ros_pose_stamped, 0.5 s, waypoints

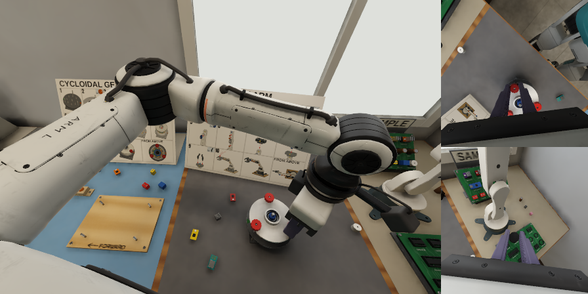R 455 -422 163, 43 -37 -82, -44 -88 16, 26. L 346 -89 94, 0 0 -100, -90 44 0, 24. Base. Head 18 44. Camera 148 25 493, 69 22 -69, 31 -95 0
right_pose: {position: {x: 0.4551, y: -0.4220, z: 0.1625}, orientation: {x: 0.934, y: -0.197, z: 0.262, w: 0.142}}
right_gripper: {position: 0.0264}
left_pose: {position: {x: 0.3455, y: -0.0890, z: 0.0940}, orientation: {x: -0.531, y: 0.847, z: 0.001, w: 0.000}}
left_gripper: {position: 0.0240}
base: {forward: 0.0000, left: 0.0000, turn_left: 0.000}
head: {pan: 0.313, tilt: 0.760}

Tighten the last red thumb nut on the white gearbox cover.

right_pose: {position: {x: 0.4552, y: -0.4223, z: 0.1626}, orientation: {x: 0.934, y: -0.197, z: 0.262, w: 0.142}}
right_gripper: {position: 0.0005}
left_pose: {position: {x: 0.3455, y: -0.0890, z: 0.0940}, orientation: {x: -0.305, y: 0.952, z: 0.001, w: 0.000}}
left_gripper: {position: 0.0000}
base: {forward: -0.0002, left: 0.0000, turn_left: 0.000}
head: {pan: 0.311, tilt: 0.760}
